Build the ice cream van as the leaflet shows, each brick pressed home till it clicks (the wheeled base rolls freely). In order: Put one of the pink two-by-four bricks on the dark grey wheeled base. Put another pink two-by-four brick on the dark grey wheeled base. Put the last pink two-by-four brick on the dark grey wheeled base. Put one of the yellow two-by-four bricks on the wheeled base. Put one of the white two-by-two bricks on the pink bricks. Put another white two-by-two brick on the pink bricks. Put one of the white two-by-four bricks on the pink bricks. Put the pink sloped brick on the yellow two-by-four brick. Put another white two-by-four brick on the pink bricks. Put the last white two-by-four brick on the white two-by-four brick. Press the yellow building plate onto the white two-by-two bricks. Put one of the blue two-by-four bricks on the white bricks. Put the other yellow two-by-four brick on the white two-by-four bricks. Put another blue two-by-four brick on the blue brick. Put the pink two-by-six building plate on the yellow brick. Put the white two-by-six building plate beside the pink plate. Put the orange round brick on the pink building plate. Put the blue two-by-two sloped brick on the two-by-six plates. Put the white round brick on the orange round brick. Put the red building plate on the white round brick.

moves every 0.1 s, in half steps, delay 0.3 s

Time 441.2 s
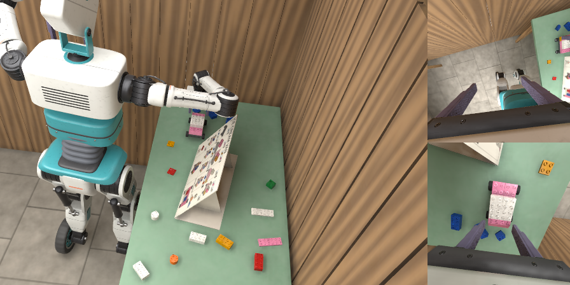C548 R519844609502598521400500509077e539755528 L379753598500600500598500482128e314720615

R500388500
R500390500
R500392500
R500398500
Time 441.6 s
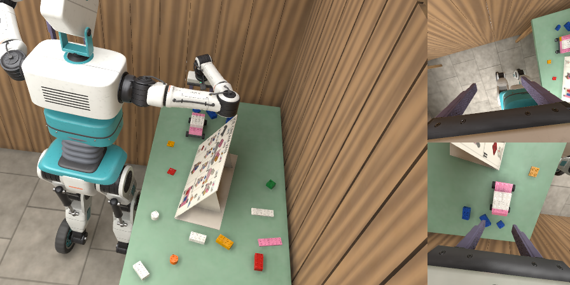C548 R519821609502598521400500509077e540750524 L379753598500600500598500482128e314720615

R500412503
R500430503
R500450500
R500468500
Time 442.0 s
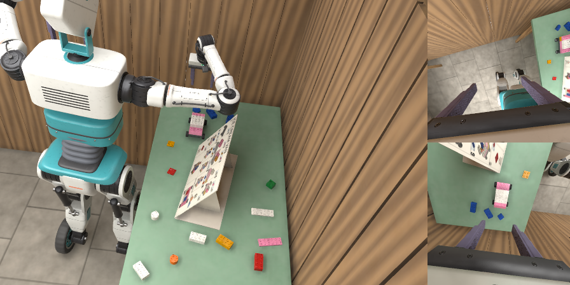C548 R519797609502598521400500509077e540747525 L379753598500600500598500482128e314720615

R500484500
hold
hold
hold
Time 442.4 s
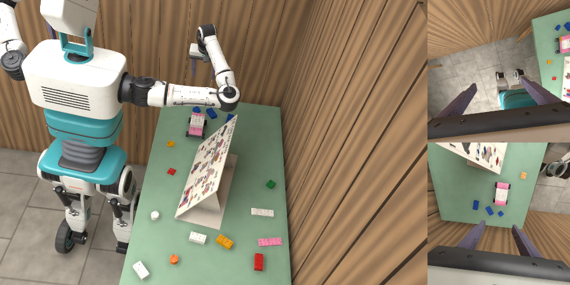C548 R519787609502598521400500509077e540747528 L379753598500600500598500482128e314720615

B500500498
B500500491
B500500481
B500500471
R503500500 B500500463
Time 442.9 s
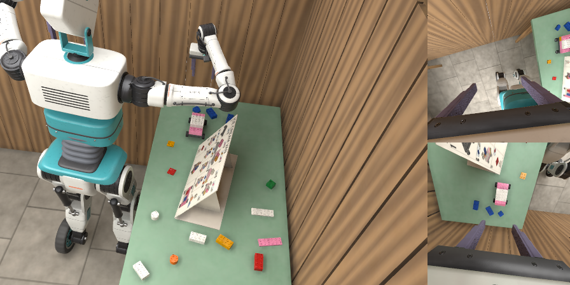C548 R519787609502598521400500510077e540747528 L379753598500600500598500482128e314720615

R501500498 B500500455
R501500498 L502500501 B500500447
B500500439
R501500498 B500500434
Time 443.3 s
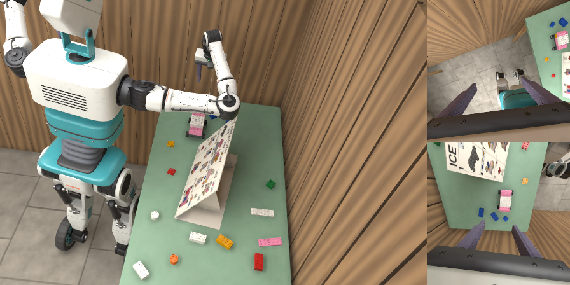C548 R527787597504598520402500520077e540747517 L387753600500600500596500472128e322720622

L501500498 B500500429
B500500425
B500500423
B500500422
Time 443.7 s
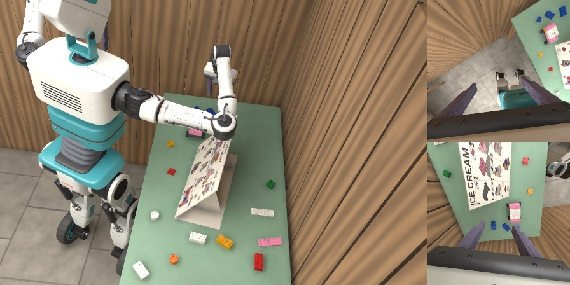C548 R538787571508598519408500538077e536746491 L402753601500600500589500454128e341720635

B500500422
B500500423
B500500425
B500500428
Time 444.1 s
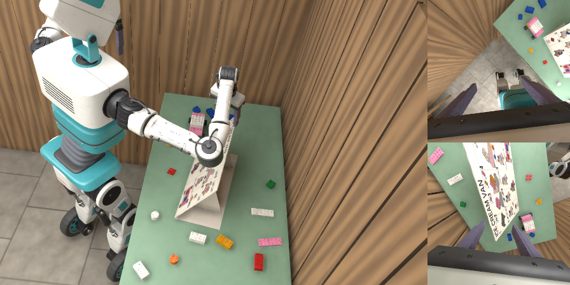C548 R545787537512598517419500559077e524746460 L420753599500600500575500434128e369720646

B500500433
B500500439
B500500446
B500500453
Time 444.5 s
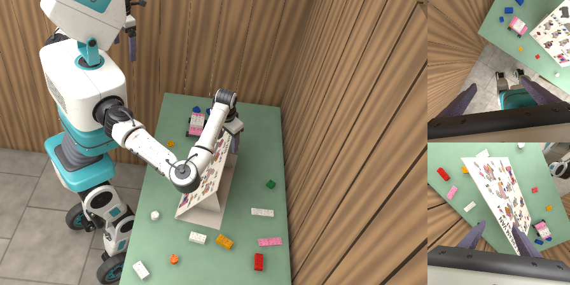C548 R544787503516598514435500576077e505746433 L436753592500600500558500419128e398720650

B500500462
L499500502 B500500471
R500500503 B500500480
B500500489
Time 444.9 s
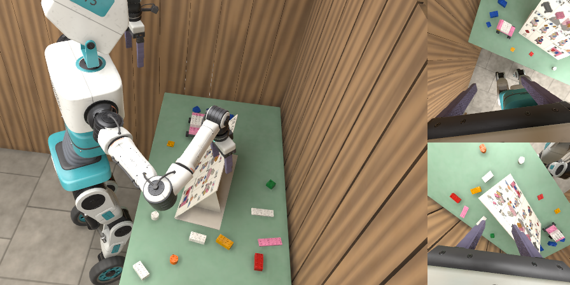C548 R539787481518598511448500585077e488746417 L447753586500600500545500410128e420720648

hold
hold
hold
hold
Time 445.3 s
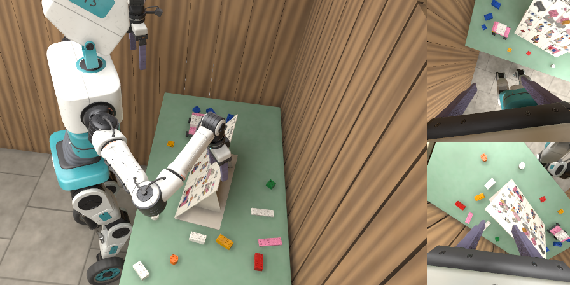C548 R536787474518598510453500588077e481747411 L450753583500600500540500408128e428720647

hold
B500500505
B500500518
B500500535
R500500503 B500500550
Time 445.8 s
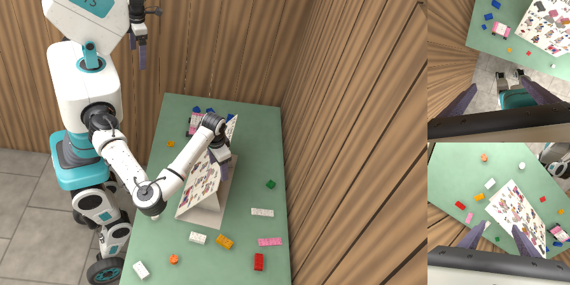C548 R536787474518598510453500588077e481747411 L450753583500600500540500408128e427720647

L499500502 B500500557
R500500503 L499500502 B500500557
B500500550
B500500536
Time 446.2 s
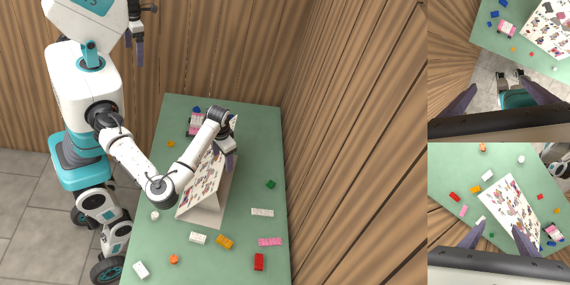C548 R541787487517598512444500583077e492747420 L444753588500600500549500413128e415720649

R500500497 B500500518
hold
R500500497
L501500498
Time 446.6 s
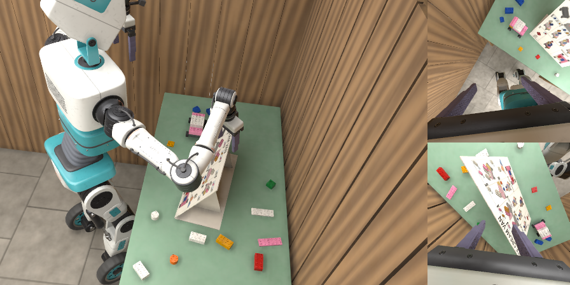C548 R545787510515598514432500574077e507747435 L433753594500600500561499421128e396720650

R500500500
hold
hold
R497498476499512502505
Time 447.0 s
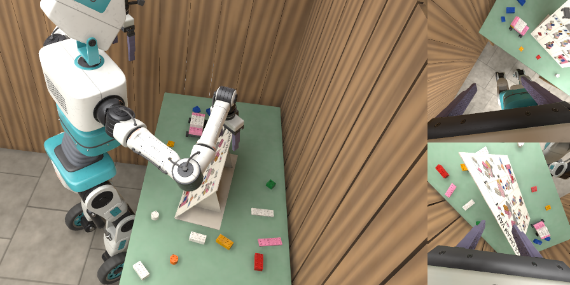C548 R545787510515598514432500573077e507747435 L433753594500600500562500421128e396720650

R493498449496524505500
R488496422495540509500
R486494399492552512500
R483492384494560513500
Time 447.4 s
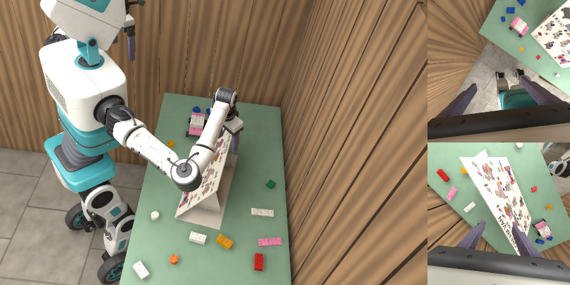C548 R544787506515598512436500577077e506746434 L433753594500600500562500421128e396720650

R480492375496564515500
R478492374496564517500
R480494375497564519500
R480496378499564517500
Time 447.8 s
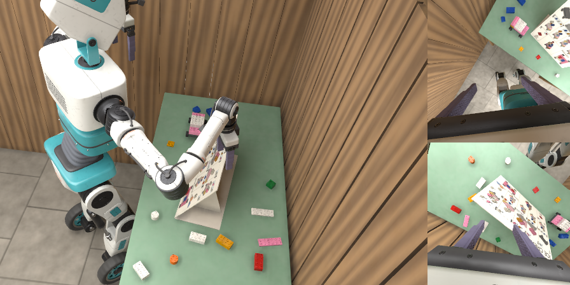C548 R541786483509600503473499596082e496743424 L433753594500600500562500421128e396720650

R479498380501564517500e430460472
R478514387503564515500e426440479
R475536400504564514500
R475572434508564512500
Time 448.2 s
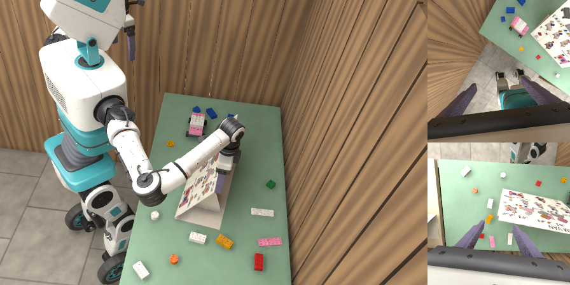C548 R536784456497600502522499597082e481739415 L433753594500600500562500421128e396720650

R476602469509564511500
R479616498509564511500
R481618516511564509500
R483618523512564508500
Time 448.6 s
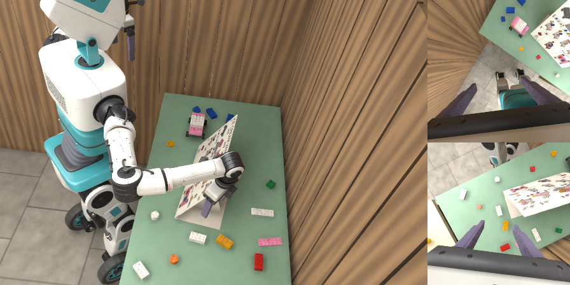C548 R530796438489599511567499575082e466730412 L433753594500600500562500421128e396720650

R483618523515564504500e490522494
R485618521516564503500
R488614521516562500500
R491600516513556500500
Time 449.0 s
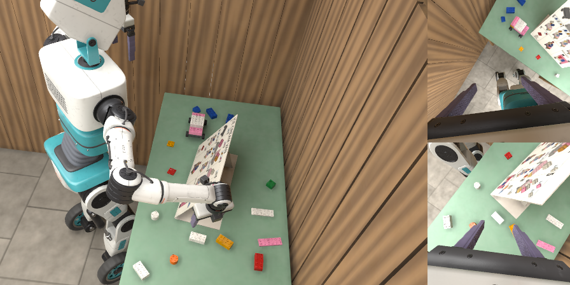C548 R526823441491596526594500533082e464732411 L433753594500600500562500421128e396720650

R495582512511546499500
R500560506507530498500
R502540504504518498500
R502520501501508498500
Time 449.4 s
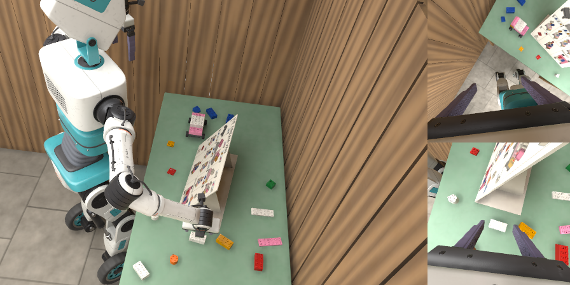C548 R524847445504593538599501488082e463737410 L433753594500600500562500421128e396720650

hold
hold
hold
hold
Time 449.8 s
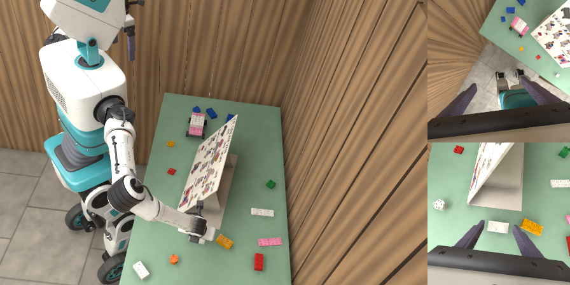C548 R524855445509591540597500476082e465740410 L433753594500600500562500421128e396720650

R498514499
R498526499
R500528500
R500524500e507518501
R500518500
R500510500
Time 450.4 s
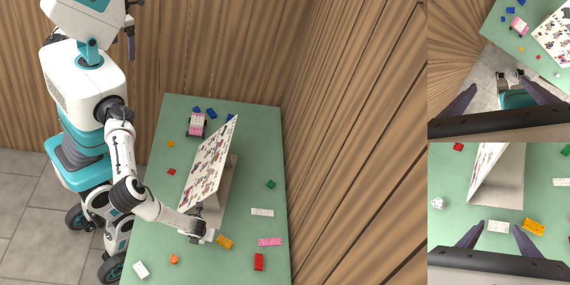C548 R524857445509591540597500477082e466742410 L433753594500600500562500421128e396720650

hold
hold
R500500500500500500460
R500500500500500500460
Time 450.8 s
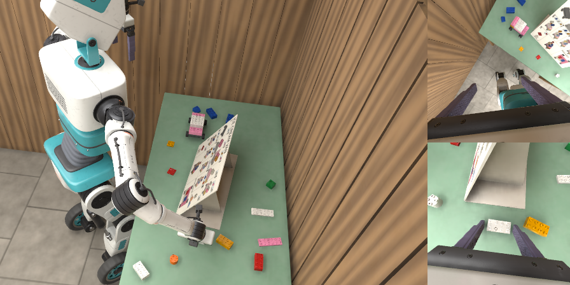C548 R524862445509591540597500477082e467744410 L433753594500600500562500421128e396720650

R500500500500500500460
R500500500500500500460
R500500500500500500490
R500500500500500500490
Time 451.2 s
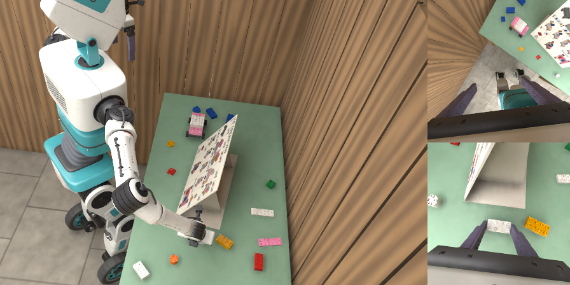C548 R524862445509591540597500477063e468744410 L433753594500600500562500421128e396720650

R500500500500500500490
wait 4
Re494506498
Re484512494
Re477522496
R500500500e473526495
R500498500e470528495
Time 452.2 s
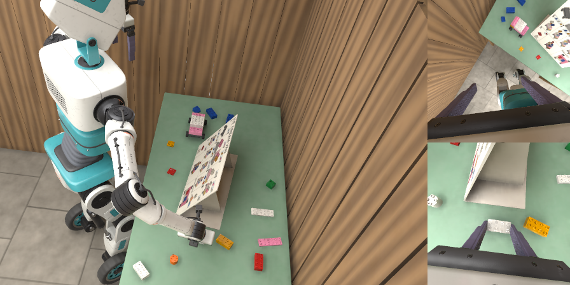C548 R524862445509591540597500477063e467745410 L433753594500600500562500421128e396720650

R500484500e477512496
R501462498e475488495
R500432500e471472494
R499406502e463464495 Le499500502
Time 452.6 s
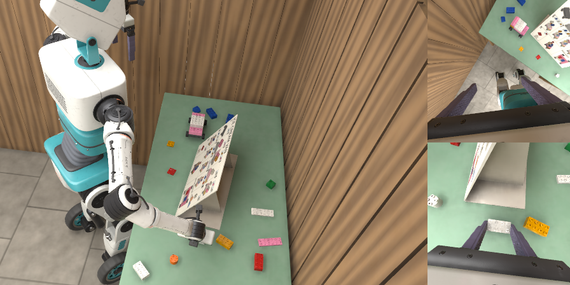C548 R524861445509591540597500476063e461750409 L433752594500600500562500421128e396719650

R499390502500498500500e459462496 Le499500502
R499382502e459464499
R499378502502498501500e465466502
R502376501502496501500e472472502
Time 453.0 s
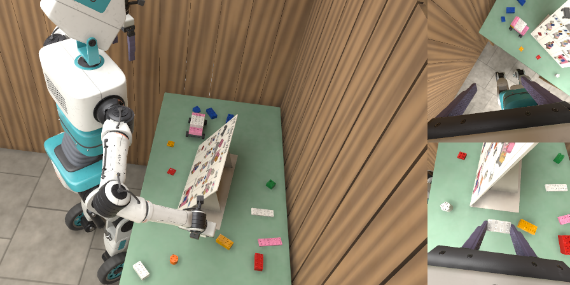C548 R524844445510592539597500477063e455745408 L433753594500600500562500421128e396720650

R502376501
R500376503e482480503
R498376509503498500500e490490502
R499378517503496500500e500484503
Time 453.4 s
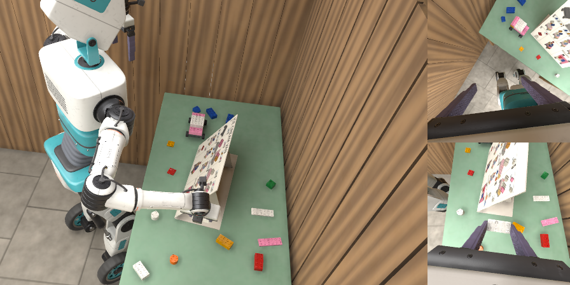C548 R524817445509592539598499478063e446737408 L433753594500600500562500421128e396720650

R498392540e513482503
R496412573502498501500e519480503
R496442601502496501500e531480503
R494472618e543490502
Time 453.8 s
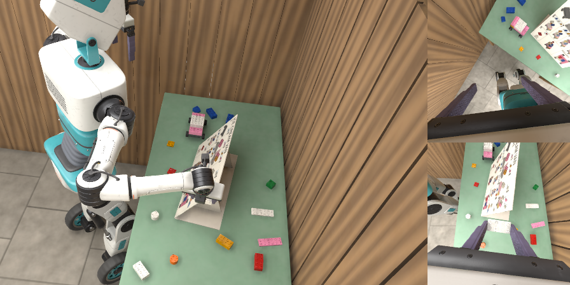C548 R523790447509592539598499480063e443733409 L433753594500600500562500421128e396719650

R493490625
R493496625503498500500
R492500627503496500500
R494500628
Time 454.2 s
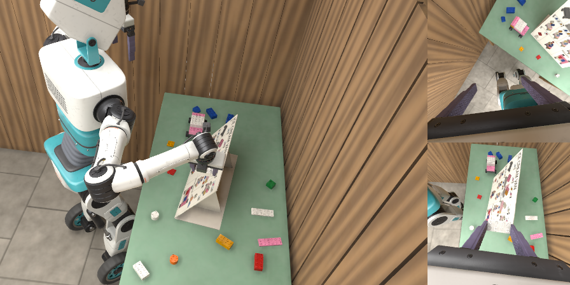C548 R522779470508592539598500481063e450729410 L433753594500600500562500421128e396719650

R494500628
R492500627503498500500
R493500620503496500500
R495500608
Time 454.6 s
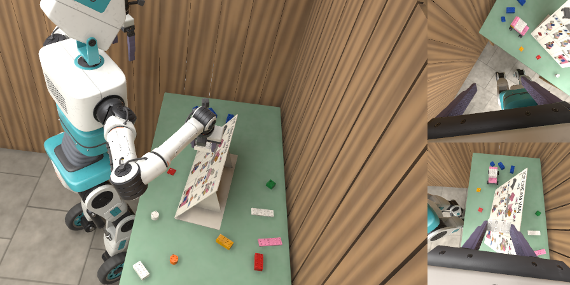C548 R521779497507592539599500483063e467728412 L433753594500600500562500421128e396719650

R495500605e628604600 Le501500498
R495500614503498500500e617592625
R495504624e599566644
R492518624500498500500
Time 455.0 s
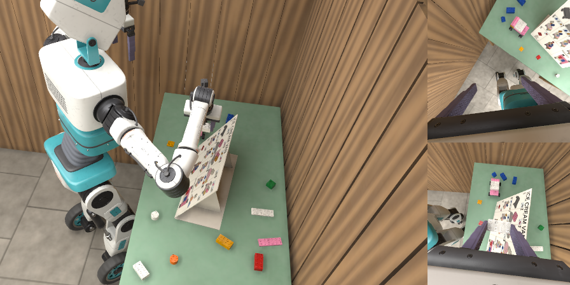C548 R519779523506592540599500485063e496741425 L433753594500600500562500421128e396719650

R493534617501498498500
R493558604
R493578591503498500500
R495596574503496500500
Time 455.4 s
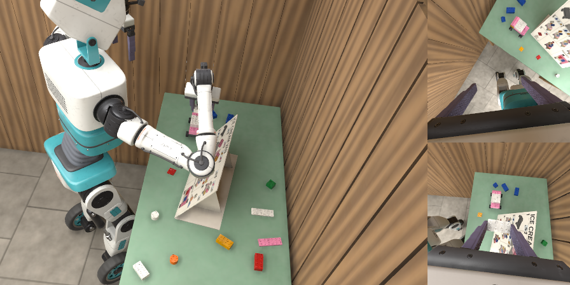C548 R518782549505592539599500486063e518757455 L433753594500600500562500421128e396719650

R497608563
R496612557
R496614554501498498500
R497614553501496498500
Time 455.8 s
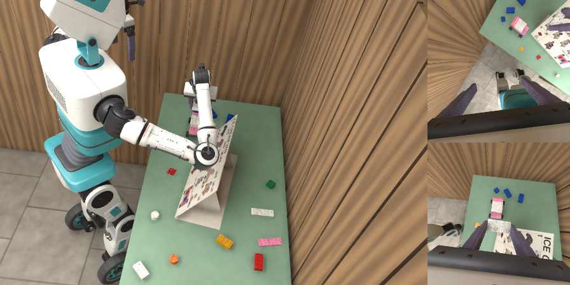C548 R517800568505592540599500488063e521767472 L433753594500600500562500421128e396719650

R497610547
R497598537502498501500
R499582526
R500562513
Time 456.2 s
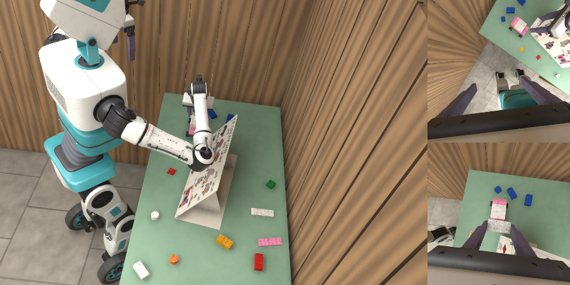C548 R516824581504592540599500490063e518778480 L433753594500600500562500421128e396719650

R499544502501498498500
R501520498
hold
hold
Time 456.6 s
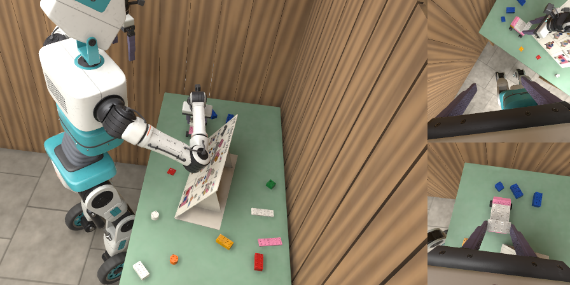C548 R516840586504591540600500490063e515785484 L433753594500600500562500421128e396719650

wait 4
R498504496
R499510492
R501516493
R500520497
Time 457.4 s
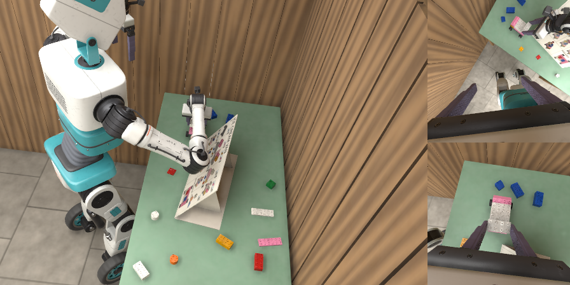C548 R516842585504591541600500491063e514786483 L433753594500600500562500421128e396719650

R499520502
R499518504
R500512503
R500510500
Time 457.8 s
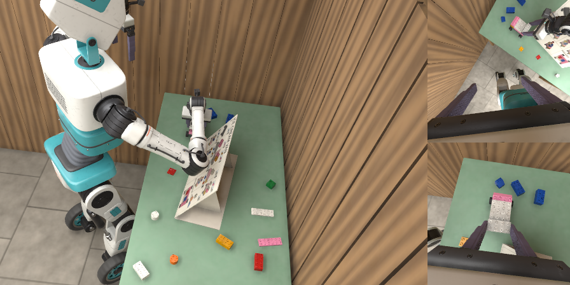C548 R516845584504591541600500491063e513787482 L433753594500600500562500421128e396719650

hold
hold
hold
hold
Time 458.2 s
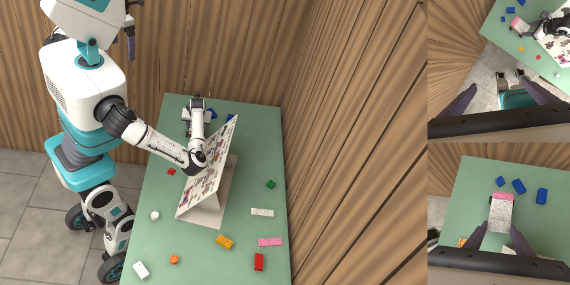C548 R516848585504591541600500491063e513788482 L433753594500600500562500421128e396719650

hold
R500514500
R500524500
R500534494
R499542492
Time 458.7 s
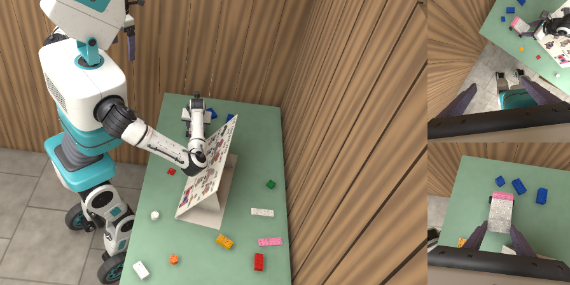C548 R516848585504591541600500491063e513788482 L433753594500600500562500421128e396719650

R499540492
R499536489
R499522486
R499508489
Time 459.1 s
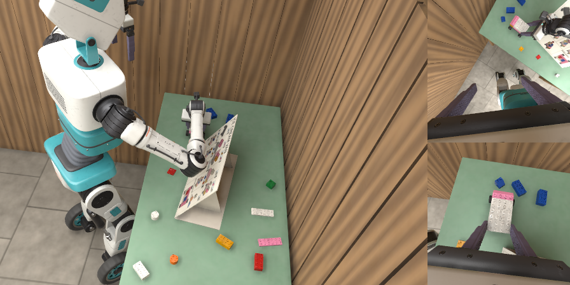C548 R516849586504590544600500491063e512789482 L433752594500600500562500421128e396719650

R500504494
hold
hold
hold
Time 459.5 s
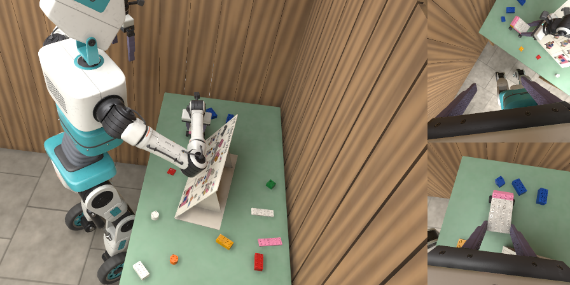C548 R516849585504591542600500491063e512789482 L433753594500600500562500421128e396720650

hold
R500504500500500500514
hold
hold
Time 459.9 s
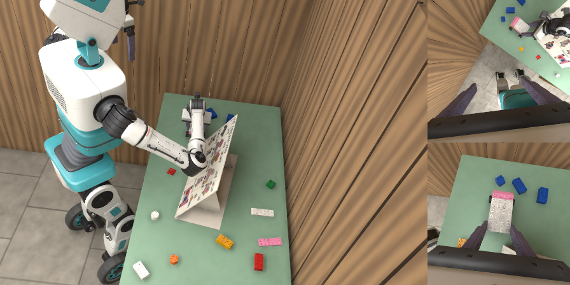C548 R516849585504591541600500491063e513788482 L433752594500600500562500421128e396719650

hold
hold
hold
hold
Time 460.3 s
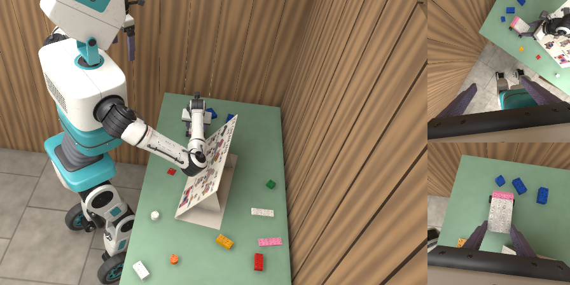C548 R516849585503591541600500491063e513788482 L433753594500600500562500421128e396719650

hold
R500478500
R500456494
R493448468500496500500
R485452437500490500500
